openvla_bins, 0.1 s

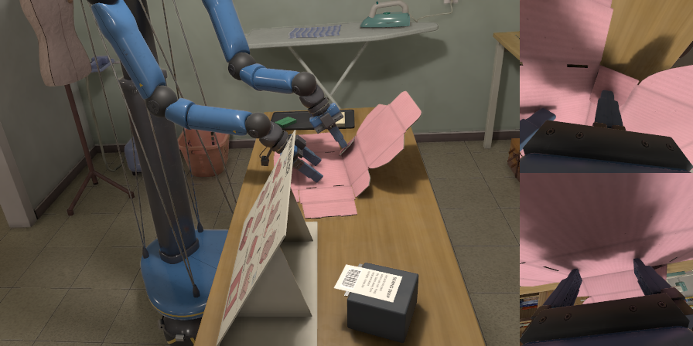R 170 -13 1520, 79 56 26, 6 -48 87, 94. L 261 -94 1590, 56 80 19, 82 -53 -20, 0. Base. Camera 749, -10 -87 -48

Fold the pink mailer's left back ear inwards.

128 128 128 128 128 128 255 124 129 128 127 128 132 4 128 128 128
